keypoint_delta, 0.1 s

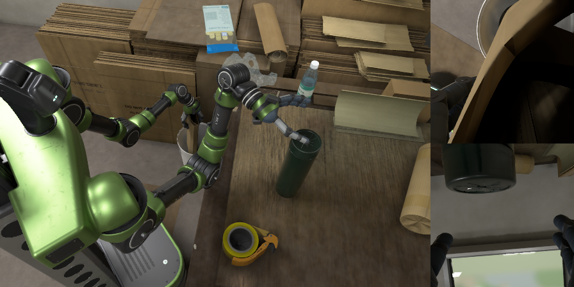R 264 697 576, 95 28 -15, 16 0 99, 123, tips 0 -71 145, 12 70 147, -12 70 147. L -99 1330 1061, -3 98 -19, 96 8 26, 37, tips 0 29 145, 12 -25 146, -12 -27 146. Camera 1781, 1 82 58, 100 -2 0

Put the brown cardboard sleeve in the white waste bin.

R500500500499500495501500504t500500500i500500500m500500500 L500508500485498495514500503t500495499i500500500m500503499
